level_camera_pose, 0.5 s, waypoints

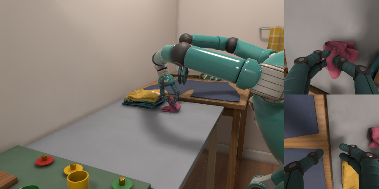R 241 297 1410, -1 100 1, -46 0 -89, 34, tips 0 -27 145, 12 25 147, -12 25 147. L 157 372 1239, 30 95 -13, -88 33 35, 1, tips 0 9 143, 12 -9 145, -12 -10 145. Base. Camera 425, 0 26 97, 100 1 0
R560574603499600501454500411034t500500500i500500500m500500500 L539593560530595487412533535001t500500500i500500500m500500500 B500500500

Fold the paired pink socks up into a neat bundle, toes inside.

R560574602499600501454500411034 L542589558526596489411528536000t500478487i500518491m500519491
